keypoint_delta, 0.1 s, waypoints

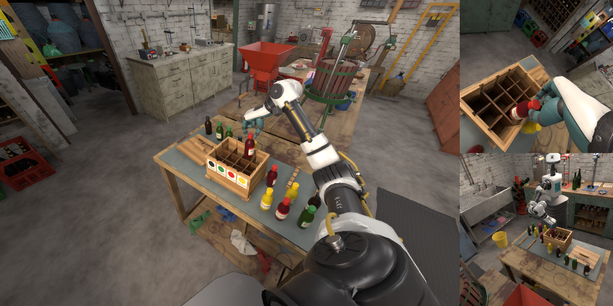R 96 417 576, -1 100 0, -94 -1 34, 8, tips 15 32 124, 16 65 125, 6 45 62, -10 43 56, -22 42 51. Base. Head -35 40. Camera 663, 1 67 74, 100 -1 0

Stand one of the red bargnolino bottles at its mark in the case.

R499560500494500503510500497t503517495i502484494m500499501r500500500l500500500 B500500500 E503499
